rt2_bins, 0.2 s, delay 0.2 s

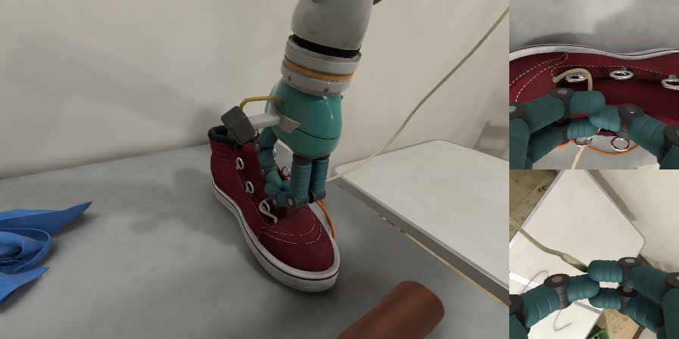R 456 -452 1202, 44 -24 -86, 71 -49 50, 0, tips 0 -5 129, 12 3 130, -12 3 130. L 427 -97 887, 25 10 -96, 92 29 27, 0, tips 0 5 130, 12 -1 130, -12 -3 132. Base. Head -12 30. Camera 197 -19 1061, 85 -18 -50, -21 -98 0

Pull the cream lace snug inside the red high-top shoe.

0 128 131 125 128 128 128 255 128 128 128 128 128 128 128 128 128 123 126 131 128 129 128 255 128 128 128 128 128 128 128 128 128 128 128 128 128 128
